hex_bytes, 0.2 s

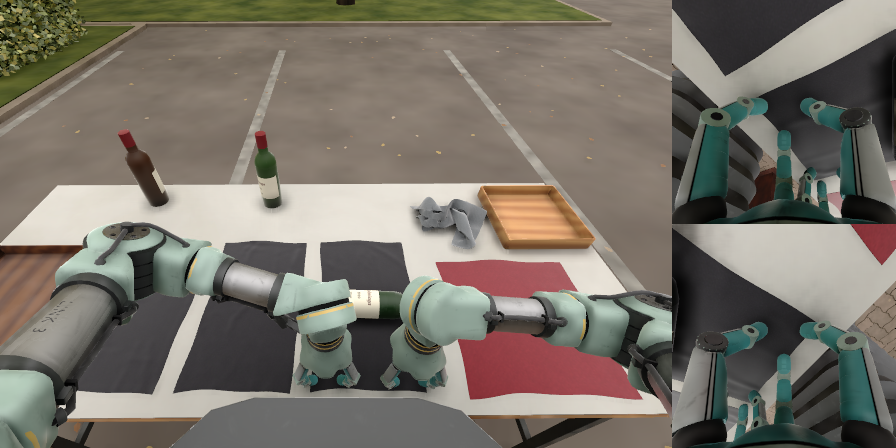R 137 628 225, 0 100 1, 0 1 -100, 43, tips 0 -30 147, 26 15 146, -25 15 147. L -17 628 228, 0 100 0, 0 0 100, 44, tips 0 30 147, 26 -15 147, -26 -15 147. Base. Head 0 45. Camera 1471, 0 71 71, 100 0 0

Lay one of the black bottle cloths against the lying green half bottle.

7FD801844800800800B0D800800800800800800800800800804800841800800800B06800800800800800800800800800800800800800800
